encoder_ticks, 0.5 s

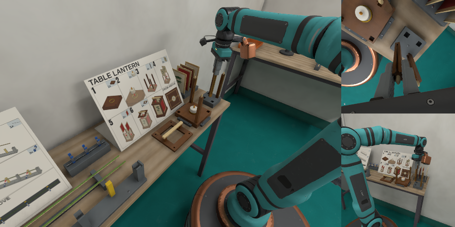R joints 20 -13 110 0 83 103, 494 -157 985, 0 -1 -100, 84 -54 1, 14. Base. Camera 82 524 1372, 54 -53 -66, -66 -75 6
2272,1898,3299,2043,2991,3218,14,0,0,2048

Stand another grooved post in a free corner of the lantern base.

2211,1832,3352,2047,3007,3803,0,0,0,2048
